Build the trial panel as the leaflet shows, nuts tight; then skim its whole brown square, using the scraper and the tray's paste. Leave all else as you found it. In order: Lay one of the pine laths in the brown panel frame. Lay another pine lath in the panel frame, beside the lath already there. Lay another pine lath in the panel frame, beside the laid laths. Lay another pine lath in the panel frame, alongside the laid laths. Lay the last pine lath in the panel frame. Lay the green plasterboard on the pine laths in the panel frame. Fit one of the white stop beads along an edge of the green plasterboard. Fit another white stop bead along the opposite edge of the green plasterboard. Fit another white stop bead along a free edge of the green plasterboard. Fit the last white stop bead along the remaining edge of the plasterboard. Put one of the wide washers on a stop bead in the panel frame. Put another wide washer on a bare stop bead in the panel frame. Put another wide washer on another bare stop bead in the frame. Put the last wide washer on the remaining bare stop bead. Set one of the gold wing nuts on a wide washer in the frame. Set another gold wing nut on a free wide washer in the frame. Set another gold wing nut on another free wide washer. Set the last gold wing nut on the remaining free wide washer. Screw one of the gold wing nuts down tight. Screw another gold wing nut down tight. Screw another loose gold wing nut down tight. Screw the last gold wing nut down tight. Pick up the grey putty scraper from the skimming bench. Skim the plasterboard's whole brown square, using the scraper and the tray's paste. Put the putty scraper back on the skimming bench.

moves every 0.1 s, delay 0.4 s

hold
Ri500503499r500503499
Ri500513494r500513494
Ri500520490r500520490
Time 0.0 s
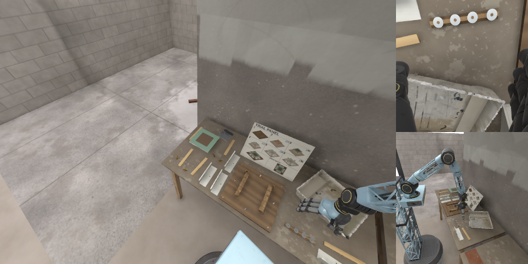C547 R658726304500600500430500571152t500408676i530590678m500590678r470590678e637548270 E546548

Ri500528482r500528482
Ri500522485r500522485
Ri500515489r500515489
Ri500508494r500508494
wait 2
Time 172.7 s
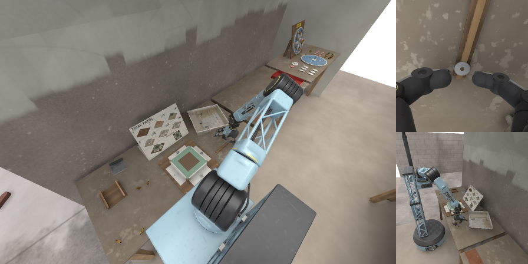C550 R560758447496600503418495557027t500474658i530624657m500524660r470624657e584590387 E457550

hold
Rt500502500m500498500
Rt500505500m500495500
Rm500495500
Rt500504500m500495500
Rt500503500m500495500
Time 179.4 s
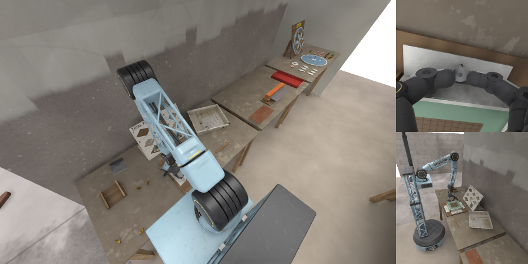C550 R453755371496600503419495558014t500479658i530605671m500516660r470605671e440572379 E457550

R500504500
R501505499
R500507499
R500507500
R500505501
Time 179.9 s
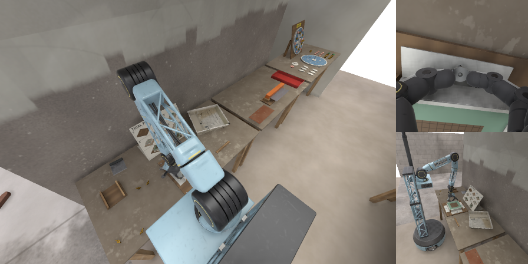C550 R452756371496600503419495559014t500479658i530605671m500516660r470605671e440573379 E457550

R500503500
hold
R500500500
hold
Rt500502499m500497498
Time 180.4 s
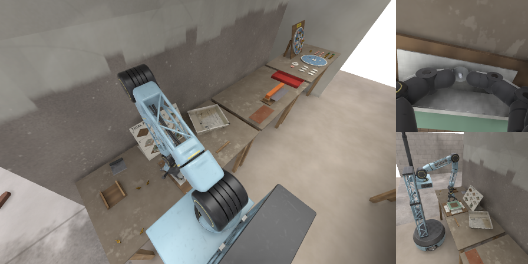C550 R452759371496600503419495559014t500479658i530605671m500516660r470605671e439576380 E457550

Rt500501500m500499500
R500499500t500499500m500501500
hold
Rt500498500m500502500
Rt500497500i500505497m500504500r500505497
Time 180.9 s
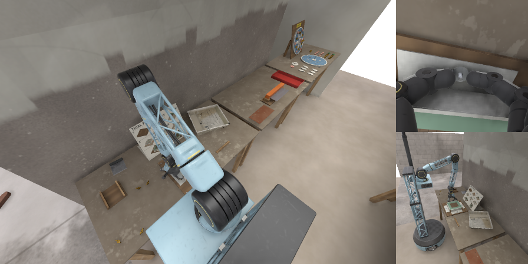C550 R452759371496600503419495559014t500479658i530605671m500516660r470605671e439576380 E457550

Rt500495500i500512492m500507500r500512492
Rt500497500i500515490r500515490
Ri500513490r500513490
R500498499t500504500i500510492m500498500r500510492
R498486496t500504499m500497499
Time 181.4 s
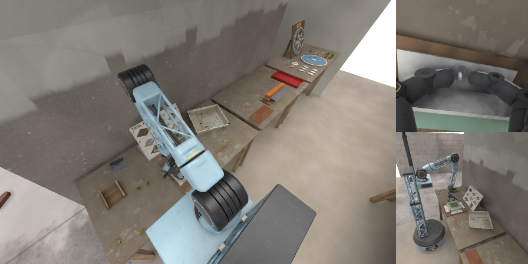C550 R452759371496600503419495559021t500476658i530609669m500520660r470609669e439576380 E457550

R496474491500499500500t500506498i500502498m500492497r500502498
R488474475500496500500t500502500i500503497m500498500r500503497
R479483460500493500500t500501499i500501499m500497499r500501499
R466493458500490499500t500504498i500496503m500493497r500496503
R455498466500489499500t500498500i500501499m500501500r500501499
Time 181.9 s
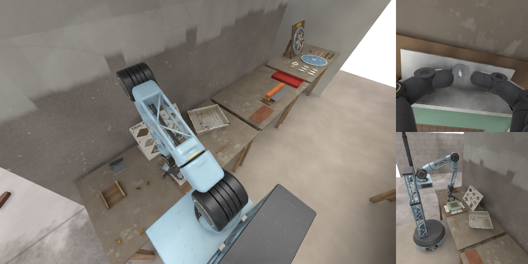C550 R452754369496600503419495558019t500478657i530623658m500520659r470623658e439570377 E457550

R447500482500488500500t500499501m500502502
R444500497500488500500
R443500508500489500500
R444500511499490500500m500501500
R451503510499493501500
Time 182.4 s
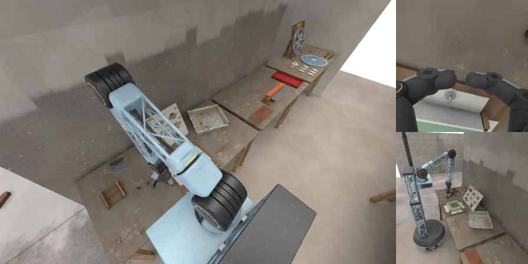C550 R436749353496600503411495546013t500480657i530622659m500516658r470622659e426566361 E457550

R462507508500495501500
R479509505
R492508502
R500504500
R501501500
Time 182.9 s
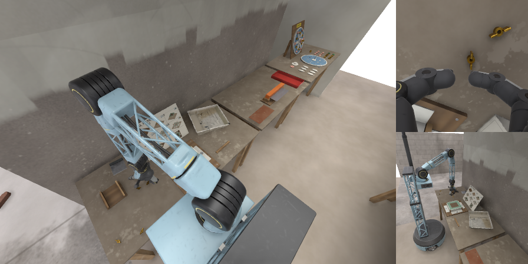C550 R407751357496600501404495529017t500478658i530624657m500519660r470624657e418566351 E457550

hold
hold
R502511500
R503521499500499500500
R502525499
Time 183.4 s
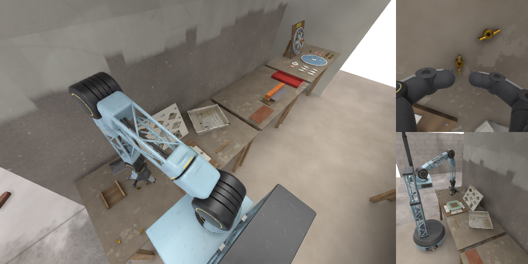C550 R405753357495600501404495529017t500478658i530624657m500519660r470624657e417569351 E457550

R500520500
R501511500
hold
hold
Rt500502500m500498500
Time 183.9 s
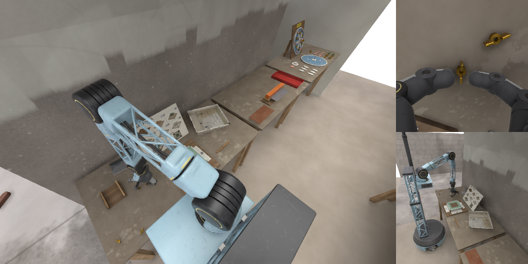C550 R406761357495600501404495528017t500478658i530624657m500519660r470624657e415575352 E457550

Rt500505500m500495500
Rt500505500
Rt500505500m500495500
R500500500t500504500m500495500
Rt500503500m500495500
Rt500500499i500499501m500498498r500499501
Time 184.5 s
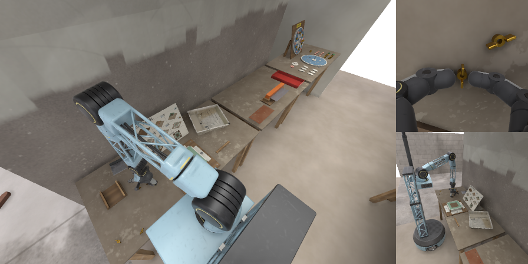C550 R405763357495600501404495528015t500480658i530624657m500518660r470624657e414578353 E457550

Rt500501498i500493506m500495497r500493506
hold
Rt500503498i500492506m500494497r500492506
Ri500492506r500492506
Ri500492506r500492506
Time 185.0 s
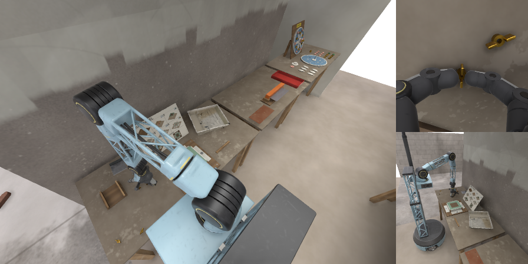C550 R405763357495600501404495528007t500483658i530624657m500514661r470624657e414578353 E457550

Ri500492505r500492505
Ri500492505r500492505
Ri500493504r500493505
Ri500492504r500492504
hold
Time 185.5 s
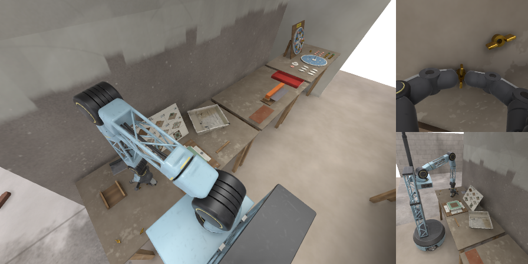C550 R405763357495600501404495528008t500483658i530613666m500514660r470613666e414578353 E457550

R500499500r500498501
R500498500r500499501
R501495500
R504486502
R511477504500501500500
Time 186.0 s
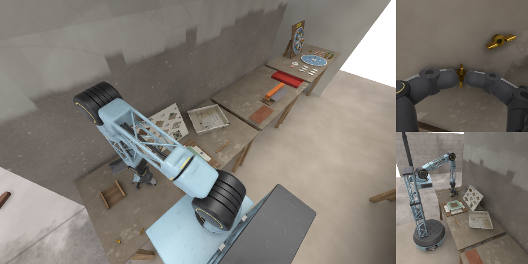C550 R405763357495600501404495528007t500483658i530602673m500514660r470601673e414578353 E457550

R529475509500504500500
R547479514500508500500
R559484519500513499500
R562488520501515499500
R563490520501516498500
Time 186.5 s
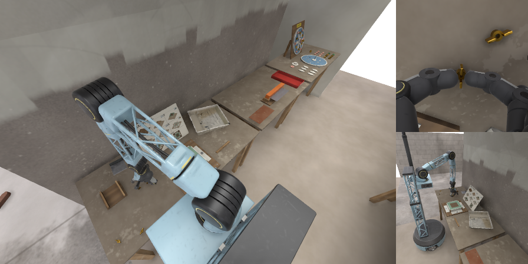C550 R407757358495600502404495528007t500483658i530600673m500513660r470600674e416572353 E457550

R561492519500515498500
R552498517500511499500
R540505512500507499500
R522508506
R507507502
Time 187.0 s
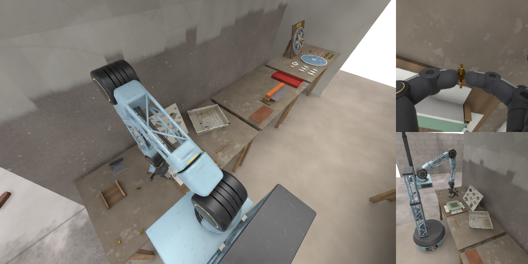C550 R436749367496600504413495548007t500483658i530600673m500513660r470600674e431564365 E457550

R501505500
hold
hold
hold
R498502497
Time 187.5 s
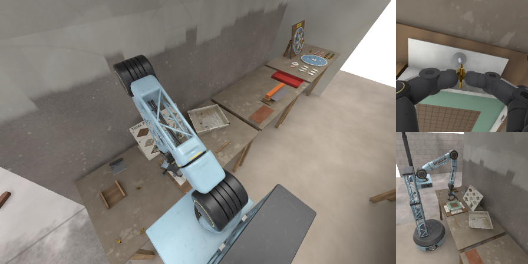C550 R453751372498600504419496558007t500483658i530600673m500513660r470600674e440567376 E457550

R497504495
R497505495
R498504498500501500500
R500502500
hold
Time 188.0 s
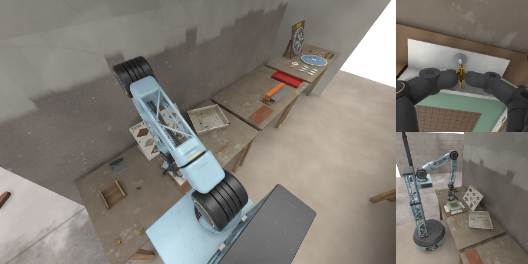C550 R453752371498600504419496558007t500483658i530600673m500513660r470600674e439568375 E457550

hold
hold
R500502500499499500500
R500503499
R500504500
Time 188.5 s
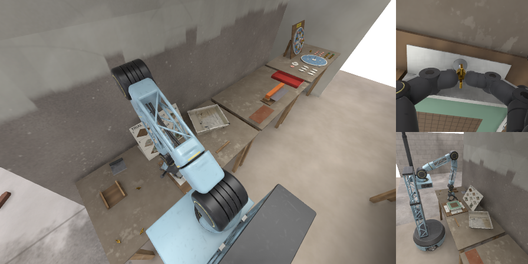C550 R452753370499600504419496559007t500483658i530600673m500513660r470600674e438569375 E457550

R500505500499500500500
R500506500
R500506500
R500506499
R500505499
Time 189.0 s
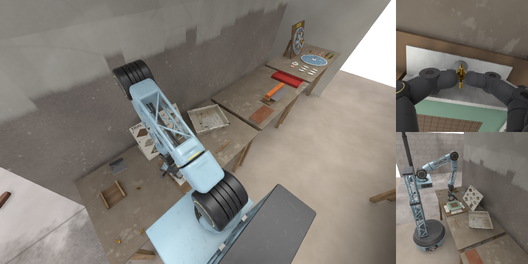C550 R452755370499600503419497558007t500483658i530600673m500513660r470600674e439571377 E457550

hold
hold
hold
hold
Rt500502500m500497499
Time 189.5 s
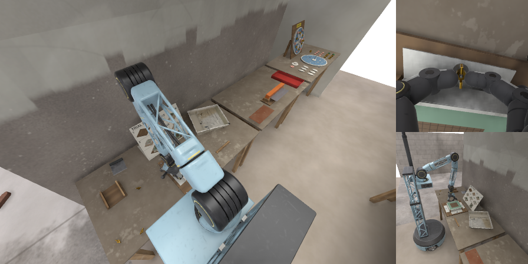C550 R452757370499600502419498558007t500483658i530600673m500513660r470600674e438574378 E457550

Rt500499500m500499500
Rm500501500
R500499500
Rt500498500m500502500
Rt500496500i500510495m500505500r500510494
Rt500497500i500514492r500516490
Ri500516490r500516489
Ri500515489r500514489
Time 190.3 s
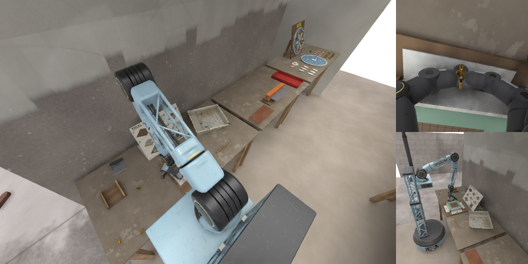C550 R452757370498600502419498558009t500482658i530600673m500514660r470600674e438573378 E457550

Ri500511491r500510492
Rr500508494
Ri500504497
R500499500
Ri500501499
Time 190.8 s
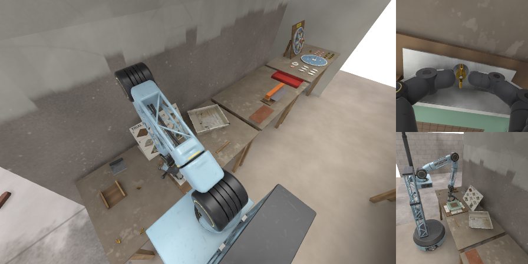C550 R452757370499600502419498558016t500479658i530619662m500519660r470618662e438573378 E457550

hold
hold
R491488496500501500500
R480477492500504501500i500503497
R463478486500510501500i500503497r500500499
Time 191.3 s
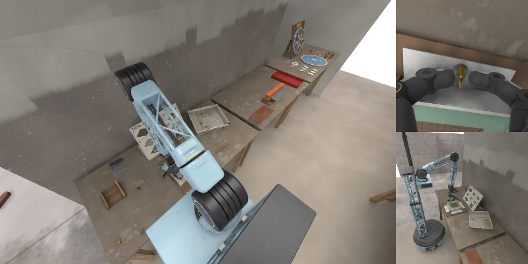C550 R452757370498600502419498558017t500479658i530622659m500519660r470624657e438573378 E457550

R449489481500516500500i500503497
R440496479500521500500i500503497r500501499
R439499477500525501500i500506494r500505496
R441499477501526501500r500505496
R441499478501526501500r500503497
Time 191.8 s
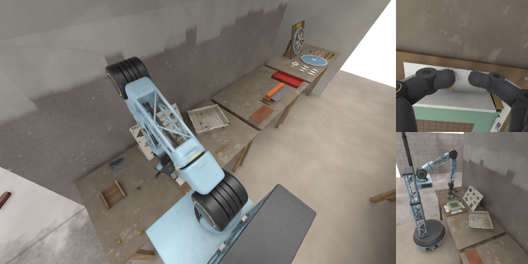C550 R441750366498600503425497566017t500479658i530619662m500519660r470623658e436566372 E457550

R439500477501524501500
R442501478500521501500
R451504482500515501500r500503497
R463507486501510501500
R479509492
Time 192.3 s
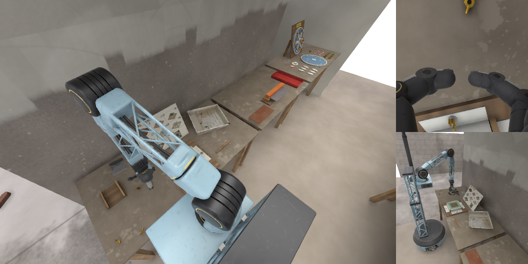C550 R410749355499600504462496592017t500479658i530619662m500519660r470624658e419564350 E457550

R493507498
R500504501
Rr500503497
R500500500500500500500
R501500500
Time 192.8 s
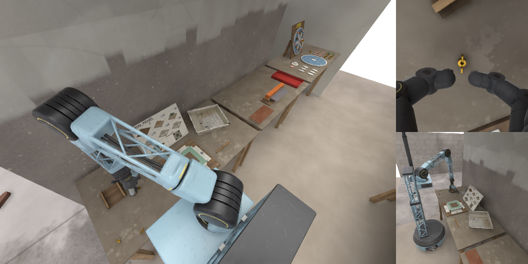C550 R391752348499600505482495598017t500479658i530619662m500519660r470623659e407569330 E457550

R501502501
R502511501
R502521501500499500500
R501524501
R500520501
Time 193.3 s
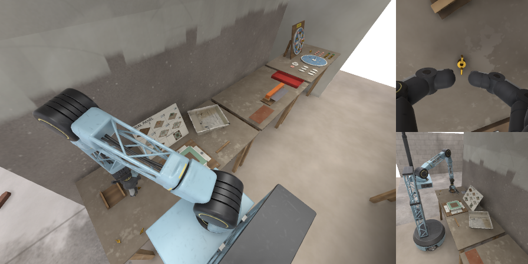C550 R391753348499600505482495598017t500479658i530619662m500519660r470622659e406570330 E457550

R500511500
R501504499
hold
hold
Rt500502500m500498500r500502498
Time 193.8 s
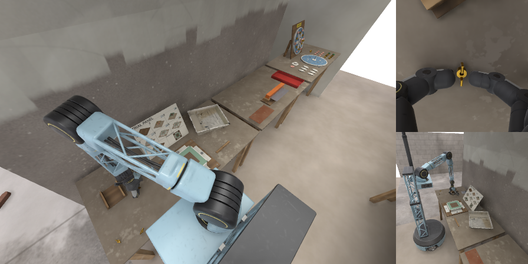C550 R391763348499600505481495598017t500479658i530619662m500519660r470622659e403579334 E457550

Rt500505500m500495500
Rm500495500
Rt500504500m500495500r500503497
Rt500504500m500495500
Rt500501500m500498500
R500500500t500500499i500505496m500497498r500503497
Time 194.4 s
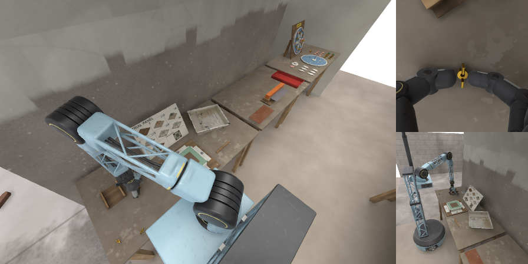C550 R391763348499600505481495598012t500481658i530619662m500516660r470621660e403579334 E457550

Rt500501498i500501499m500494496r500499501
Ri500497502r500496504
Rt500504498i500494505m500494497r500494505
Ri500495504r500494505
Ri500498501r500494504
Ri500499501r500496503
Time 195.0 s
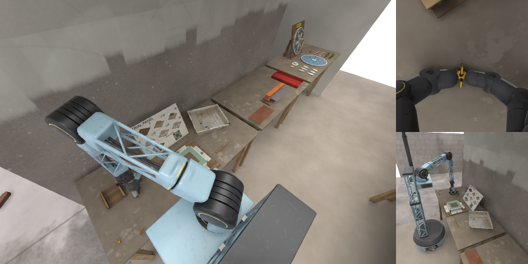C550 R391763348499600505481495598007t500483658i530620661m500513661r470620661e403579334 E457550

hold
Ri500497502r500496502
Ri500498501r500499501
hold
R500499500i500498501r500498501
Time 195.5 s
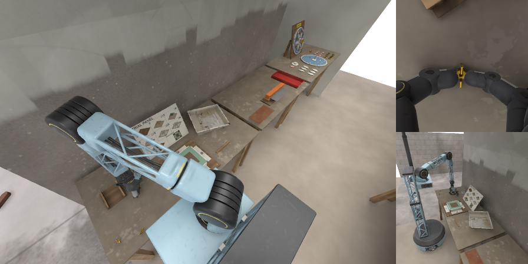C550 R391763348499600505481495598007t500483658i530612668m500513661r470612668e403579334 E457550

R500498500i500496502r500499500
R500494500
R500484501i500495503r500505496
R502474503500501500500i500495503
R512466512499504499500
R523465524499507499500
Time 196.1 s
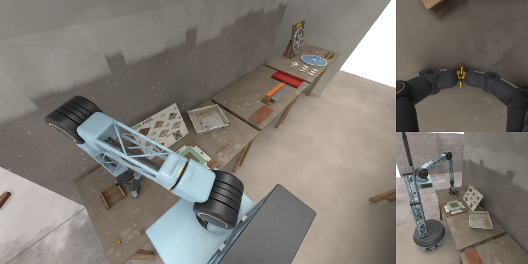C550 R391762348499600505481495598007t500483658i530606671m500513661r470604673e404578334 E457550

R534475537499510500500
R541488545499513500500
R543496549499516500500
R544499549499517500500
R544500548500518499500
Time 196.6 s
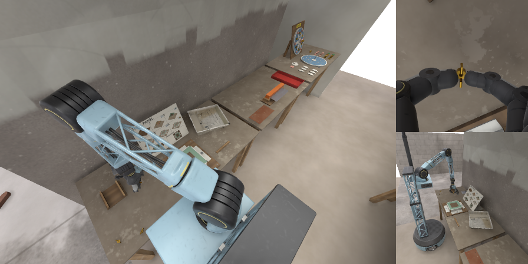C550 R397748355500600505488495599007t500483658i530602673m500513661r470604673e410566335 E457550

R544500548500519499500
R543500547499519500500
R545500548499519500500
R545500548500518500500
R544500548500517500500
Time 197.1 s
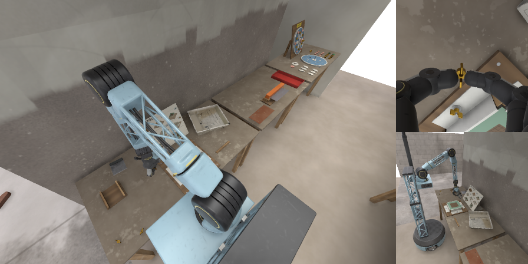C550 R420746379501600504517496598007t500483658i530601673m500513661r470604673e426562358 E457550

R543500547500515500500
R543502546500512500500
R536507539500509500500
R526511528500506500500
R513511515
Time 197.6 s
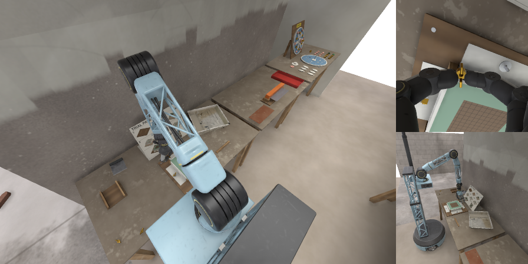C550 R445746406502600502551498586007t500483658i530601674m500513661r470604673e448564380 E457550

R504508506
R500504500
hold
hold
R495503501
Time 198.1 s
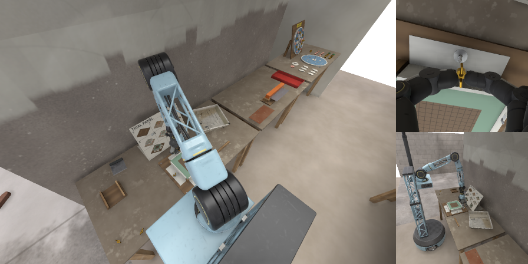C550 R457750419502600501558498581007t500483658i530601674m500513661r470604673e457569388 E457550

R491506503501500501500
R493507503
R498504502
R500502499
hold
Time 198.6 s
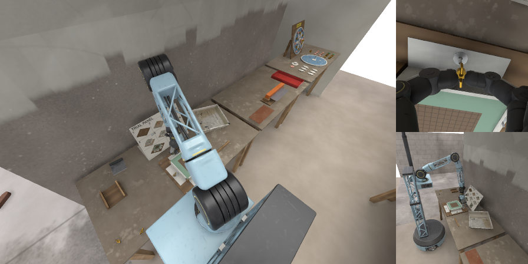C550 R455752419502600501558498581007t500483658i530601674m500513661r470604673e456570389 E457550

hold
hold
R501501501499501500500
R500502501
R500504501499500499500
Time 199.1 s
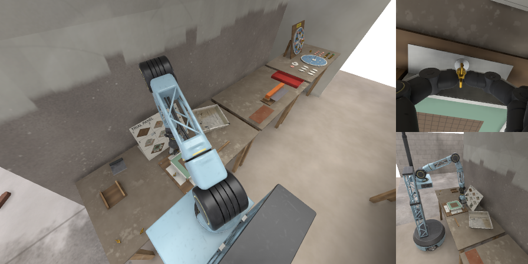C550 R454754420501600502558498581007t500483658i530601674m500513661r470604673e456572390 E457550

R500505500
R500506500500500500500
R500506500
R501506501
R500505500
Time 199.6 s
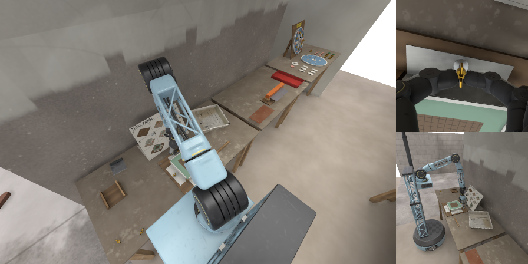C550 R454755420502600501559498581007t500483658i530601674m500513661r470604673e455574390 E457550

hold
hold
hold
R500500500t500503498m500496498r500505497
R500499500t500501499m500499499r500502499
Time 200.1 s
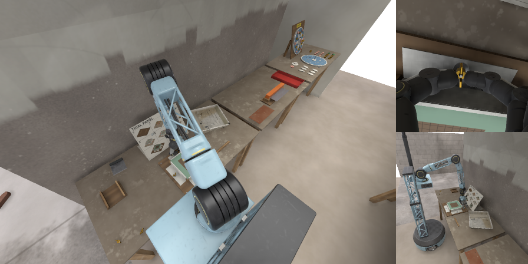C550 R455758420501600501559498581007t500482658i530601674m500513660r470604673e455576391 E457550

Rt500499500m500501500r500499500
Rr500498501
Rt500498500m500502500
R500499500i500502499m500502500r500502499
Rt500497500i500512492m500504500r500511493
Rt500499500i500515490r500513491
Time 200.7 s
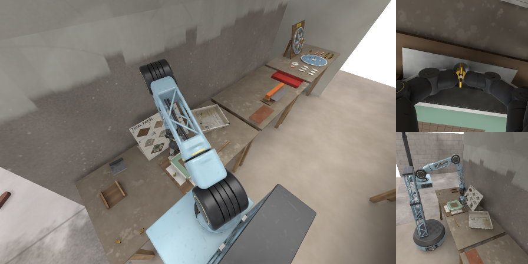C550 R454757420501600501559498581008t500482658i530601674m500513660r470604673e455576391 E457550

R500497499i500516489m500502500r500509493
R500483499t500499500i500513490m500502500r500506495
R498467495500499500500i500509493r500507494
R493458481500494500500i500506495r500509492
R489462464500489500500r500507494
R485475451500485499500
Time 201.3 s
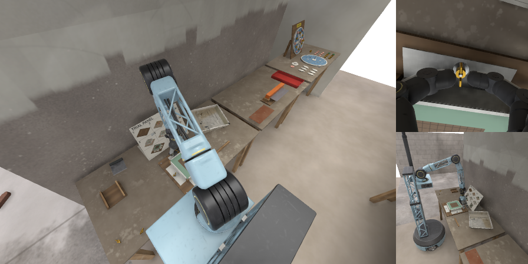C550 R454756420501600501559498581014t500480658i530617663m500517660r470615665e455574390 E457550

R482489443500482499500
R480498439500479500500
R480500440500478500500
R482500440500476500500
R481500439500475500500
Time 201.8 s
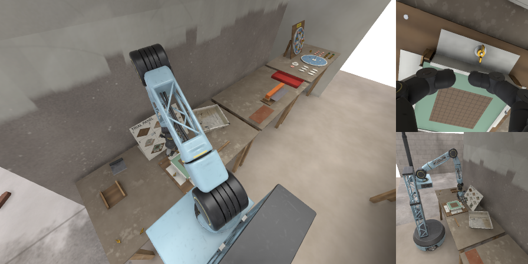C550 R450740407501600502547498588016t500479658i530624657m500519660r470624657e454558380 E457550

R480500439500474500500
R481500439499474500500
R481500439499473500500
R481500440500472500500
R480499439500472500500
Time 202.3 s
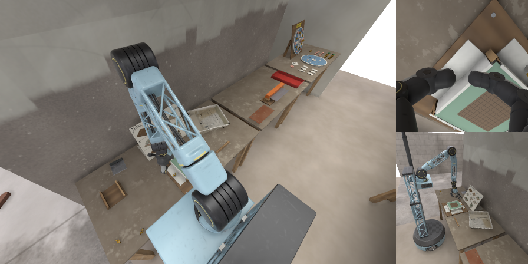C550 R440739376500600503508497600016t500479658i530624657m500519660r470625657e444554370 E457550

R481499439500473500500
R482500441500474501500
R482500442500475501500
R482500443500477500500
R482499442500478500500
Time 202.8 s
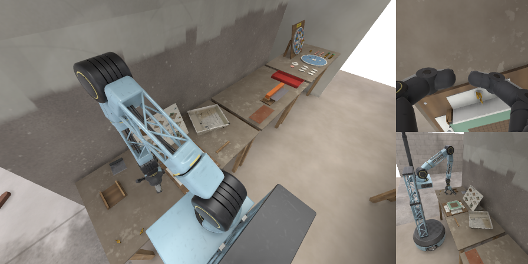C550 R430739344499600503459496591016t500479658i530624657m500519660r470625657e426554351 E457550

R482500442500479501500
R482500442500480501500
R482506443500482500500
R482513444500484500500
R487524458499488500500
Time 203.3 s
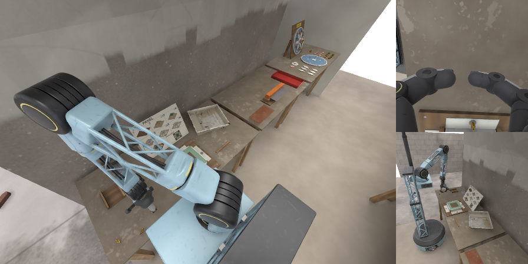C550 R420739314497600503423496564016t500479658i530624657m500519660r470625657e411555321 E457550

R493531477499494500500
R498528493499498501500
R499517498
R500507500
R500501501500500500500
